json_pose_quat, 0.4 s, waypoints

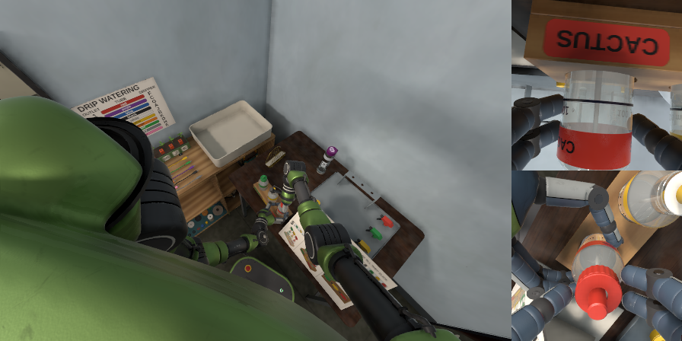R 463 83 144, 0 0 -100, 96 28 0, 39, tips 0 -28 145, 12 28 147, -12 28 146. L 458 87 73, 81 -41 -42, 46 89 0, 49, tips 0 33 145, 12 -32 146, -12 -33 146. Base. Camera 92 35 1043, 45 26 -86, 50 -87 0
{"right": {"position": [0.463, 0.083, 0.144], "rotation": [0.000, -0.601, -0.799, 0.000], "gripper": 0.039, "thumb": [0.000, -0.028, 0.145], "index": [0.012, 0.028, 0.147], "middle": [-0.012, 0.028, 0.146]}, "left": {"position": [0.458, 0.087, 0.073], "rotation": [0.523, 0.199, 0.820, -0.125], "gripper": 0.049, "thumb": [0.000, 0.033, 0.145], "index": [0.012, -0.032, 0.146], "middle": [-0.012, -0.033, 0.146]}, "base": [0.000, 0.000, 0.000]}

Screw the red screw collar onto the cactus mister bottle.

{"right": {"position": [0.464, 0.082, 0.143], "rotation": [-0.002, -0.236, -0.972, -0.003], "index": [0.012, 0.027, 0.146]}, "left": {"gripper": 0.034, "thumb": [0.000, 0.005, 0.136], "index": [0.012, -0.009, 0.140], "middle": [-0.012, -0.010, 0.139]}}
